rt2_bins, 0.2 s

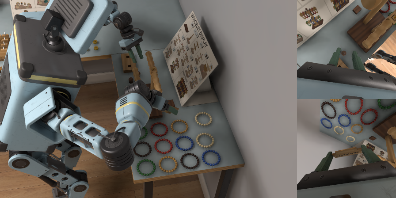R 493 -244 236, 63 7 -77, -51 79 -34, 89. L 499 211 125, 24 -44 -86, -88 -48 0, 37. Base. Camera 92 -1253 1481, 21 64 -74, 96 -29 1

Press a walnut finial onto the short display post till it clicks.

0 128 128 128 128 128 128 69 128 127 98 128 128 128 170 128 128 128
